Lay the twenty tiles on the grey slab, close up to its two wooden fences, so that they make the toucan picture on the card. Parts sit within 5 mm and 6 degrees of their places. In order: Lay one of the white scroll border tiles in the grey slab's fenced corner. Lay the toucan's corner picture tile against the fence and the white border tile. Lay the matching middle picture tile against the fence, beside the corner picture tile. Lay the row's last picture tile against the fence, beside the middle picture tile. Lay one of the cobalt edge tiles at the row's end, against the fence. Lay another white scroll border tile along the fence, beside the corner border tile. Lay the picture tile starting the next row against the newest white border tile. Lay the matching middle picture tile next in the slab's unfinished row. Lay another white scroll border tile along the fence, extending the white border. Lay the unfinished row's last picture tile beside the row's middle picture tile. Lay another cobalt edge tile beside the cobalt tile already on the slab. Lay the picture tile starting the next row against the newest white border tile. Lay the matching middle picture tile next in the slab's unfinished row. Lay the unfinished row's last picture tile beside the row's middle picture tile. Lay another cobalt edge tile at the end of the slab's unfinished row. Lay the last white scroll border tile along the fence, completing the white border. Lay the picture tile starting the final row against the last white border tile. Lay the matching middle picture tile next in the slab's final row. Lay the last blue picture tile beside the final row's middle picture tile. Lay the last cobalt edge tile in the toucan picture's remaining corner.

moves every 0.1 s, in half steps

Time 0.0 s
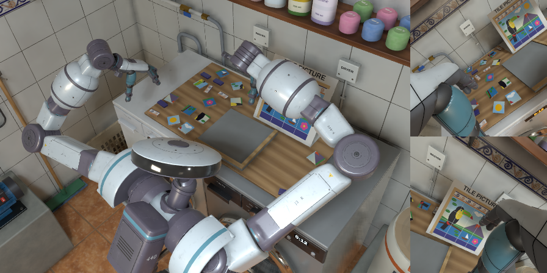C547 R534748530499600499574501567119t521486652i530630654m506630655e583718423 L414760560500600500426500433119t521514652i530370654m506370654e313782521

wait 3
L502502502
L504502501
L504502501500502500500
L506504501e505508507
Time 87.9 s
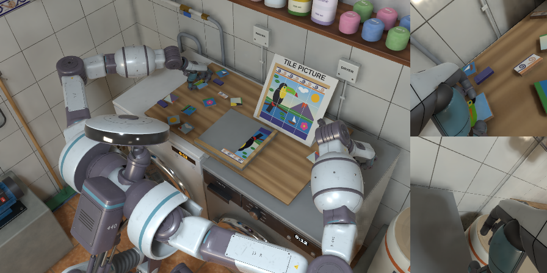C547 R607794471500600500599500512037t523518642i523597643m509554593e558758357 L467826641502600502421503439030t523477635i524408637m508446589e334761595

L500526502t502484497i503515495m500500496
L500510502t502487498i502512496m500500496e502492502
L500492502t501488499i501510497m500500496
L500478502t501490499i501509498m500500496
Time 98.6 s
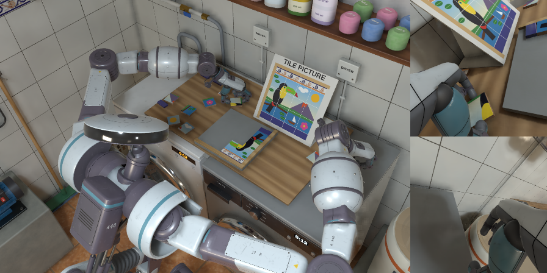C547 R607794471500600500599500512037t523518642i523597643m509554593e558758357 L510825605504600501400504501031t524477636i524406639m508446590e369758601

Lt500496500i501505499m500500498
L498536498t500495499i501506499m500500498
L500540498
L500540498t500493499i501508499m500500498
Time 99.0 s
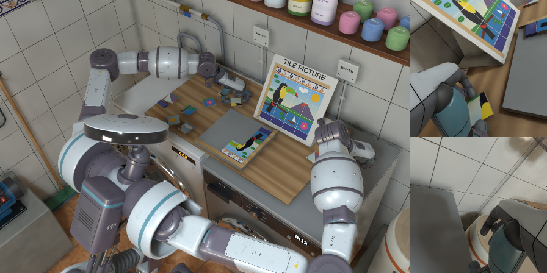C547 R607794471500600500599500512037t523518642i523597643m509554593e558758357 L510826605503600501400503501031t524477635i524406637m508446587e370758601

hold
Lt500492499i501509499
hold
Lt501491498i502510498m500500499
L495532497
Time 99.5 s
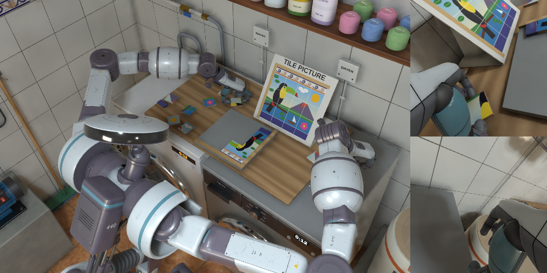C547 R607794471500600500599500512037t523518642i523597643m509554593e558758357 L510826605503600501400503501030t524476634i524406636m508446586e370759601

L495514497t501490498i502511498m500499497
L497492496t501490498i502512498
L498478498m500500496
L500466498t501493498i501509498m500500496
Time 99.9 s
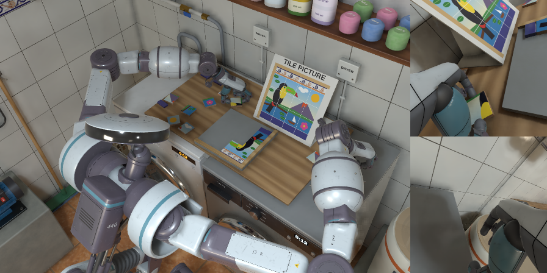C547 R608795472500600500599500512037t523518642i523597643m509554593e558758356 L510825605501600500400501502030t524475633i525406636m509445582e370758601

L500458500e502478498
L501458494500498500500m500499498e502474498
L504460473500488500500
L506468443500476500500
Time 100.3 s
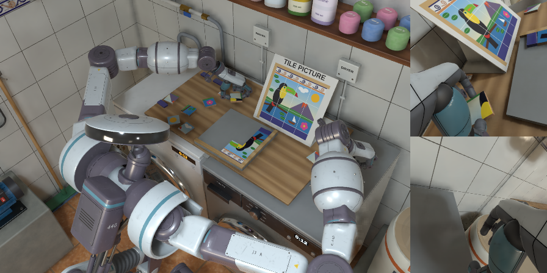C547 R608795472500600499599500512037t523518642i523597643m509554593e559759357 L509817603501600500400501499030t525475633i524406636m509444579e369754600

L510468414500464500500
L511476395500456502500e518476497
L514482385500452500500
L515492381500448500500
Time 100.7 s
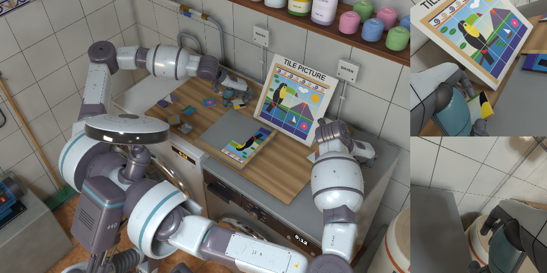C547 R608794472500600500599500512037t523518642i523597643m509554593e558758356 L511812587501600501403501475030t525475633i524406636m509444579e372748600

L514502377500446500500
L514508377500446502500
L514516385500450502500e605472485
L513520395500456502500
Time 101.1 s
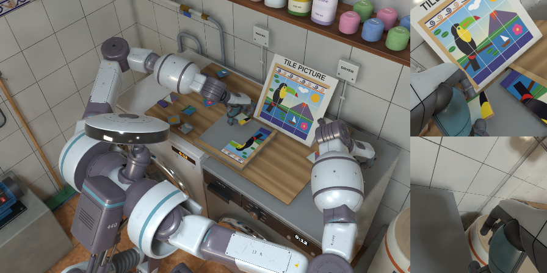C547 R608794472500600500599500512037t523518642i523597643m509554593e558758357 L514813560501600501421501439030t525475633i524406636m509444579e389743598

L510518418500466502500
L506514441500476502500
L504506469500486502500
hold
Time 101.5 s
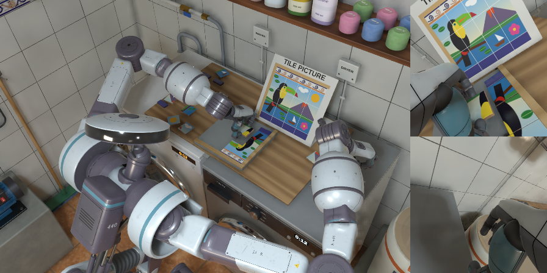C547 R608795472500600500599500512037t523518642i523597643m509554593e558758357 L515816548501600501433502426030t525475633i524406636m509444579e404742594

hold
hold
hold
L498512500500504500500
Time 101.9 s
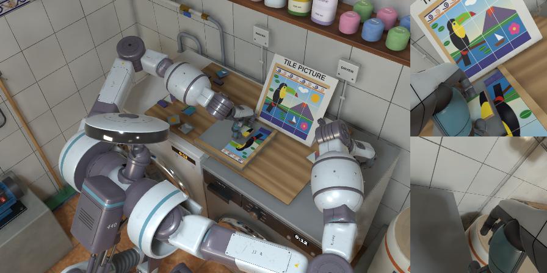C547 R608794472500600500599500512037t523518642i523597643m509554593e558758357 L515816547500600501434501425030t525475633i524406636m509444579e404741594

L496526501500506500500t499493498e493510505
L496530501
L500524498
L505516495
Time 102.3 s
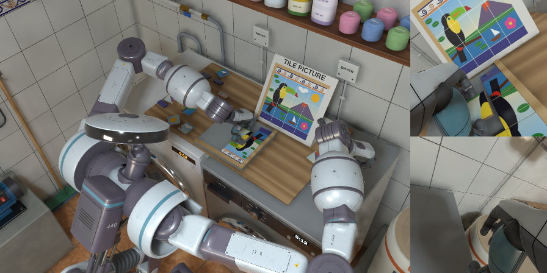C547 R608794472500600500599500512037t523518642i523597643m509554593e558758357 L515821547500600501432501427030t524475633i524406636m509444579e404744595

L507512493
L507508495
L503508495
hold
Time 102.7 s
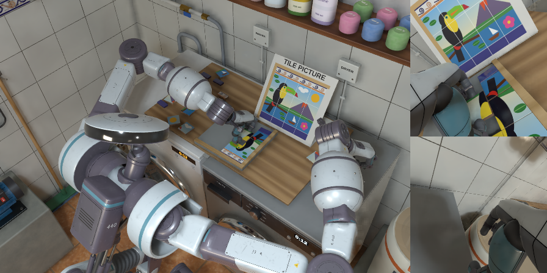C547 R607794472500600500599500512037t523518642i523597643m509554593e558758357 L515822547500600501432501426030t523475633i524406636m509444579e406745595

L504506497500502500500
hold
hold
hold
L502504498t501497499i501505499
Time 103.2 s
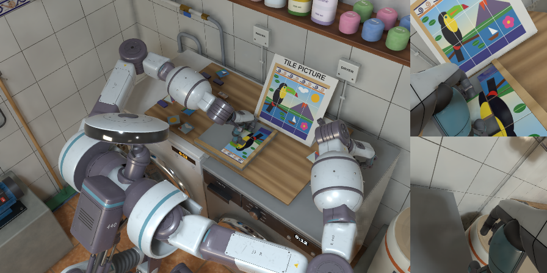C547 R607794472500600500599500512037t523518642i523597643m509554593e558758357 L515822547500600500432501426030t523475633i524406636m509444579e405745595

L504500497t501500500i500501500
L504496497t500501500i500500501
L502488498i500500502
L498486500t500501501i500500503
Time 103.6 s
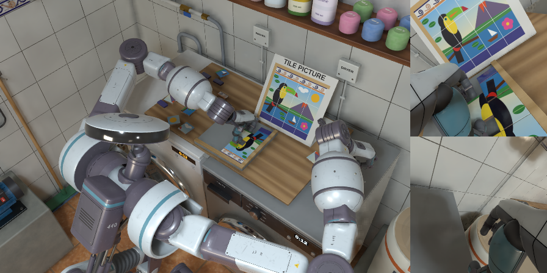C547 R608795472500600500599500512037t523518642i523597643m509554593e558758356 L516821546500600501432501427032t523476633i524405637m509444579e406745595

L495486505498500500500t499502502i499499503m500500501
L493490509491500507500t497504507i499498506m500501506e490490499
L494490511484500514500i499498505m500502509e486490502
L492490503481500519500m500502509e496490499
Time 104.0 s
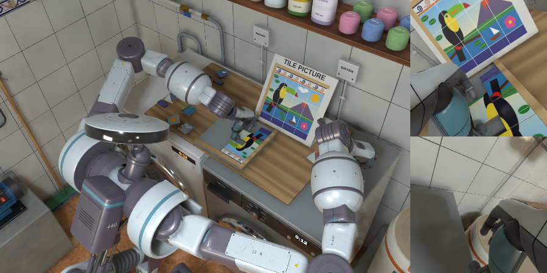C547 R608794472500600500599500512037t523518642i523597643m509554593e558758357 L515819547496600496432494427036t521480640i523402643m509446584e403743595

L491492491482500517500t501500501m500500507
L485494480487500510500t502501501m500499505
L480498473495500505500t502502502
L482500472
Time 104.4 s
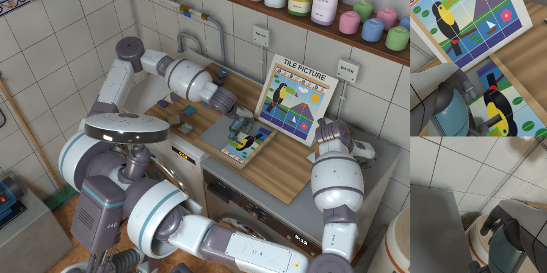C547 R608795472500600500599500512037t523518642i523597643m509554593e558757356 L511818543488598487433482428038t523482642i523402644m509445592e403743595

L487500478m500500501
L492500485
L495500491
L497500494
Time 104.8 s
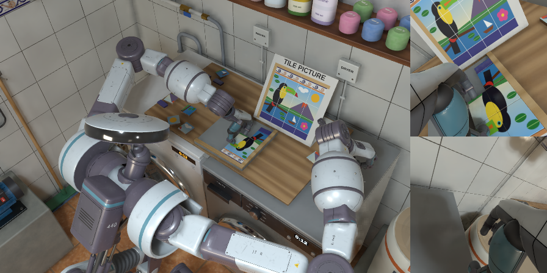C547 R608794472500600500599500512037t523518642i523597643m509554593e558757356 L509818541488598487433482428039t523482643i522400644m508445593e403742595

L497500496i500502500
Li500503500
Li500504499
hold
L502500502t499503506i500503505
L507496507i500503506
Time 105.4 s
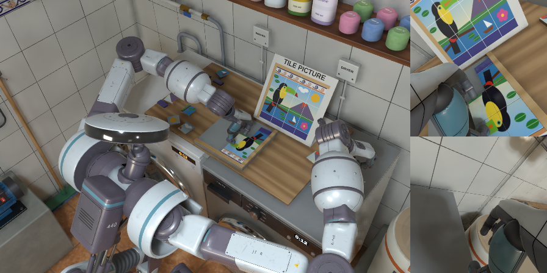C547 R608794472500600500599500512037t523518642i523597643m509554593e558757356 L509818540488598487433482428040t523483644i522401645m508445593e403742595

L510484511t499501504i500501506
L510468513i499499504e493478497
L503462524500492500500i499498501
L492474546502476498500i500498499
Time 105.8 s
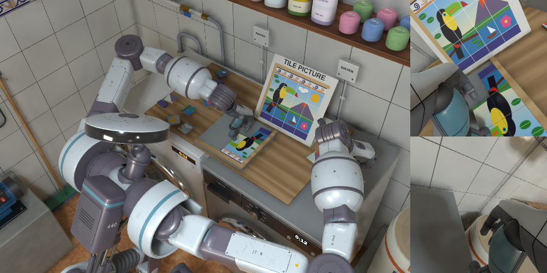C547 R608795472500600500599500512037t523518642i523597643m509554593e558758357 L511813542488598487433482428041t522484649i521401652m508445593e403739594

L482486571506458497500t499501500i500499498
L476484597508446497500t500501500e470484502
L473478607508438497500i500499499e472480500
L474480611508434497500e474486502
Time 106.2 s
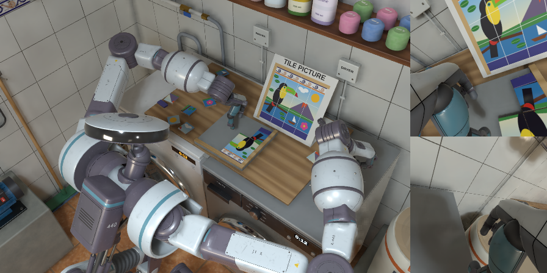C547 R608794472500600500599500512037t523518642i523597643m509554593e558757357 L507809560495599487462486409042t522485649i521399650m508445593e396737595

L473488609510434499500e488492500
L474494611510436501500e496494499
L474500611510436501500
L474506611510434503500
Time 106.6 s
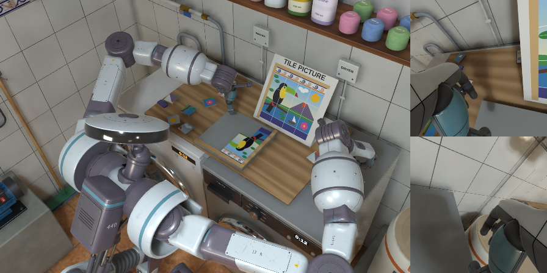C547 R608795472500600500599500512037t523518642i523597643m509554593e558758356 L502807582501600491505491401042t522485649i521399649m508445593e394736595

L474510611510434503500e512508500
L474516611511434504500e520510499
L475522607511438504500e528506496
L478528596509444505500e533492491
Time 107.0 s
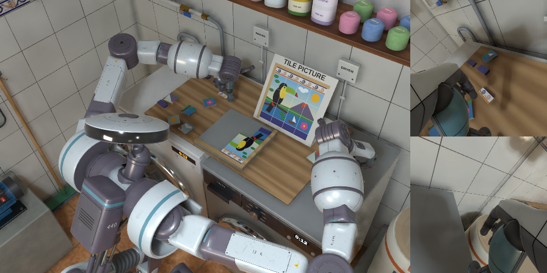C547 R608794472500600500599500512037t523518642i523597643m509554593e558758357 L498809602502600497544496410043t522485649i521399649m508445593e396739595

L483526579507454505500e533492491
L488520558507466503500e527498494
L493516533505480503500
L496508515502490502500
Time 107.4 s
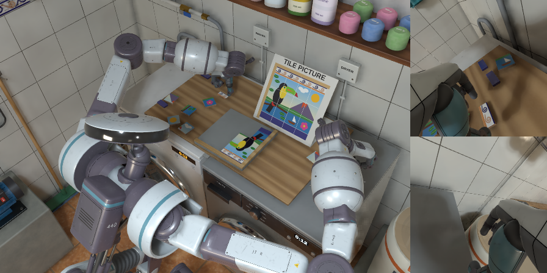C547 R608795472500600500599500512037t523518642i523597643m509554593e558757356 L494814617500600501569501427042t522485649i521399649m508445593e401738594

L499502504
L500500500502500500500
hold
hold
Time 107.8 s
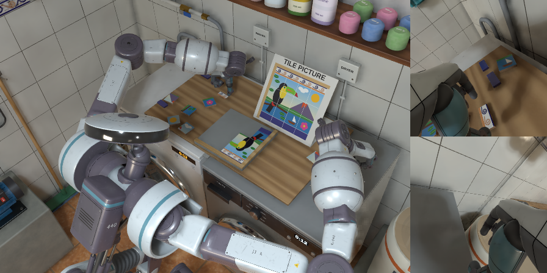C547 R608794472500600500599500512037t523518642i523597643m509554593e558758356 L494814617500600502570502428043t522485649i521399649m508445593e402738594

L502514500498502500500
L502528502498504500500
L502536502
L500530500
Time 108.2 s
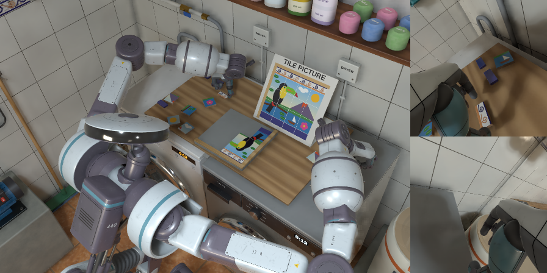C547 R608794472500600500599500512037t523518642i523597643m509554593e558758356 L495819618500600501568501427042t522485649i521399649m508445593e402741595

L500524498
L500520500
L500514500
Lt499500500
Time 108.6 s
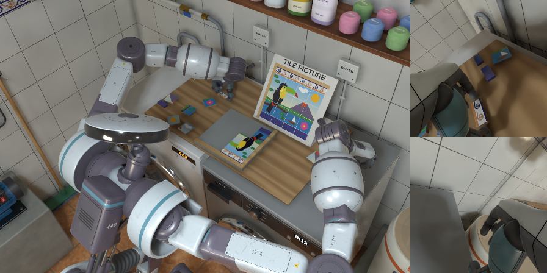C547 R608794472500600500599500512037t523518642i523597643m509554593e558757356 L495822617500600501568501427042t521485648i521399649m508445593e402743595

hold
hold
L500520500t501497494i501504494e506502499
L500532500t502495491i502505492
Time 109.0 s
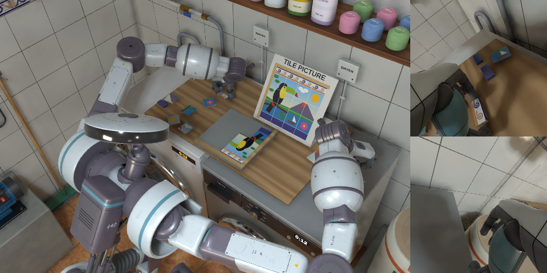C547 R608794471500600500599500512037t523518642i523597643m509554593e558757356 L495823617501600501568500427040t521484645i522402646m508445593e402743595

L498540502t502495492i502504492
L495542507t502494491i502504492
L495542507t502494493i501505494
L495540507i501506496
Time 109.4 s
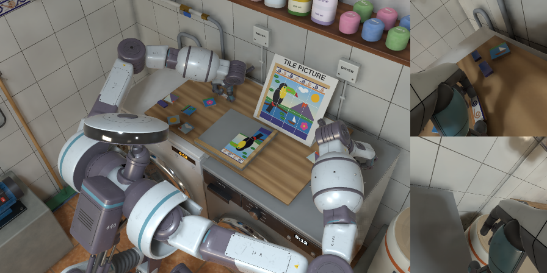C547 R608794471500600500599500512037t523518642i523597643m509554593e558757356 L495826617501600501568500427032t523478634i524406635m508445593e403745595

L499534504t500498502i500503500
Lt501492502i501509500m500500497
Lt501486501i502515498m500501496
Lt501483500i502517497m500500496
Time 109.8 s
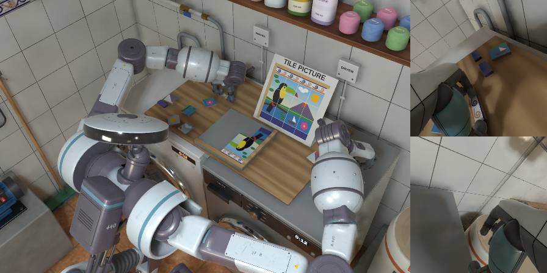C547 R607794471500600500599500512037t523518642i523597643m509554593e558757356 L495826617501600502569501427030t524477634i524408635m509446590e403745595

Lt502483497i503517495m500500496
L497520505t501485497i502514496m500500496
L497502505t502487498i502512497m500500496
L499486504t501489499i501511498m500500496e497484496
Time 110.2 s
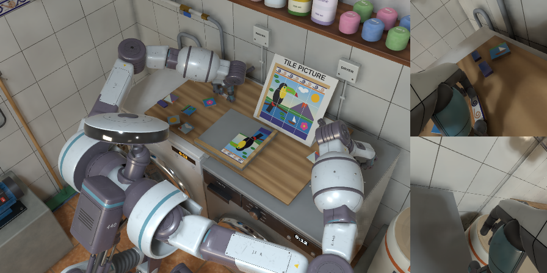C547 R608795472500600500599500512037t523518642i523597643m509554593e558757356 L495826617500600501568501427030t524477634i525408635m509446585e403745595

L499474504i501510498m500500496
L500462500t500492498i501508498m500500496
L500454498m500500497
L499460490500510502500m500499497
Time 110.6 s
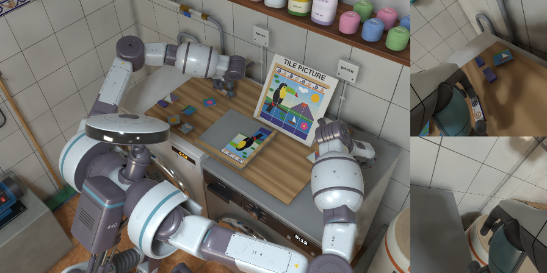C547 R608794472500600500599500512037t523518642i523597643m509554593e558758357 L494819617500600501568501427030t524477635i524408635m509445580e402741595

L497468476500528502500
L494476456500548500500e456472502
L491478441500562500500e442468502
L490478433500570500500e432474504
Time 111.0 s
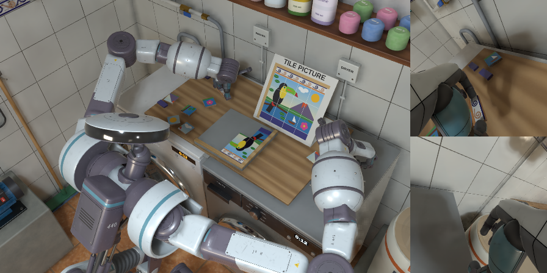C547 R608794472500600500599500512037t523518642i523597643m509554593e558758357 L493814608499600502539502408031t524477635i524408635m509445578e394736595

L490484431498574500500e428484504
L490486433498574500500e422488505
L488488433498574498500e420498506
L488490431498574498500e422500503
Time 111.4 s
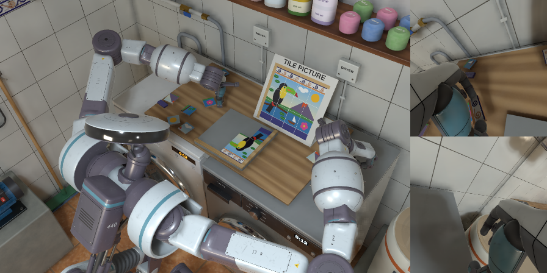C547 R608794472500600500599500512037t523518642i523597643m509554593e558758356 L491811595500600502489502401031t524477635i524408635m509445578e380733596

L488492431498574498500
L490494431498574500500
L490494433498574500500e426518503
L488498433498576498500e429516498
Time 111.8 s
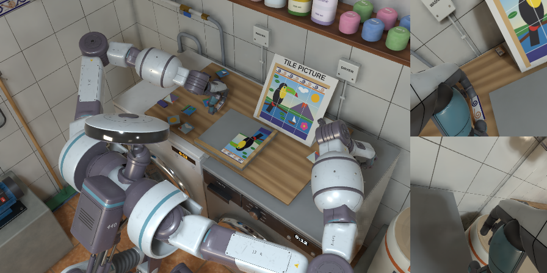C547 R608794472500600500599500512037t523518642i523597643m509554593e558758356 L489810583499600503447502415031t524477635i524408635m509445578e367735596

L488500433496576499500e431518498
L488502433496574499500e439524499
L490502433496574499500e449520497
L490504433496574499500
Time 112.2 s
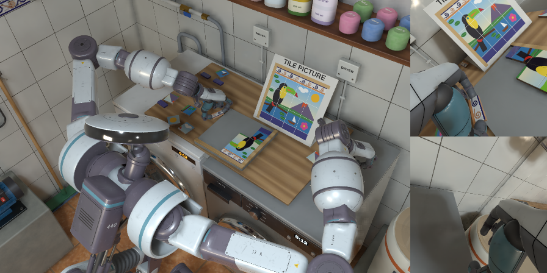C547 R608794472500600500599500512037t523518642i523597643m509554593e558758356 L486811567500600502409501459031t524477635i524408635m509445578e355738596

L490506433498574498500
L491508435498574500500
L491512435496574501500e494512501
L492514434496574501500e505510503
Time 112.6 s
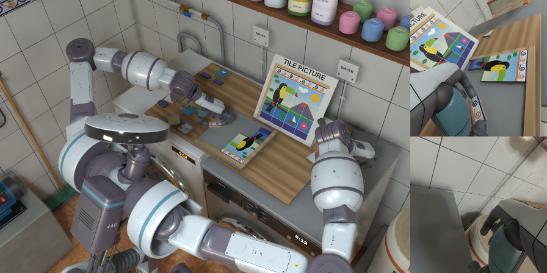C547 R608794472500600500599500512037t523518642i523597643m509554593e558758356 L484812554501600502400500509031t524477635i524408635m509445578e351741596

L492516432496574501500
L493516436496572501500
L492518443496566501500
L493514452496554501500e532524510
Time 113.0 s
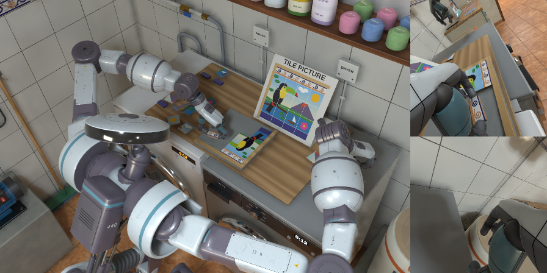C547 R608794472500600500599500512037t523518642i523597643m509554593e558758357 L482815542501600502416500554031t524477635i524408635m509445578e355746598

L495508464496540503500
L499502478498524502500
L501500490
L500500498498502500500
